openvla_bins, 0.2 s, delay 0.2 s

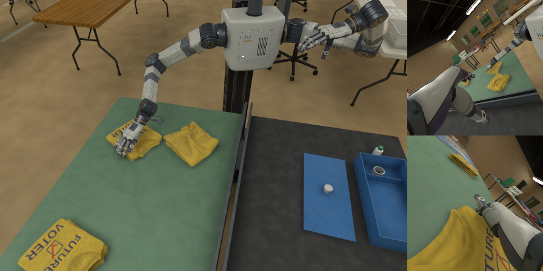R -347 70 1289, -17 84 52, -56 35 -75, 0, tips 56 104 75, 22 109 123, 4 105 125, -13 110 121, -35 110 99. L 417 -322 1014, -38 68 63, 92 20 34, 96, tips 15 12 123, 21 -104 125, 4 -107 126, -12 -107 122, -28 -105 102. Camera 1769, 0 -70 -71

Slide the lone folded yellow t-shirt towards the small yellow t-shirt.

129 122 133 128 128 128 0 128 128 128 128 128 128 128 128 128 128 128 128 128 128 128 128 128 128 128 128 128 255 128 128 128 128 128 128 128 128 128 128 128 128 128 128 128
